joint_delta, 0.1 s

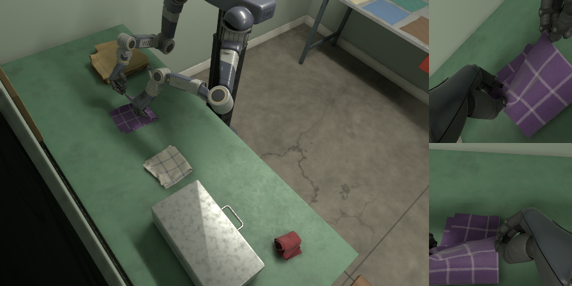R joints 16 17 -27 101 13 -86 47, 492 -94 911, -9 50 -86, 90 -33 -28, 0, tips 16 47 121, 21 59 125, 4 53 123, -13 52 122, -27 54 110. L joints 35 67 -104 99 37 -62 67, 476 52 890, -10 -5 -99, -97 21 9, 0, tips 18 -47 121, 23 -60 126, 4 -53 124, -12 -52 122, -28 -53 109. Torso joints 636. Base. Camera 946 981 2041, -44 -40 -80, -76 64 10

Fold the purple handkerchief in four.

R478547502444500473543500t501504498i499492497m500500500l500500500 L483506516455558510460500t501480489i497519492m500504498l500500500 B500500500
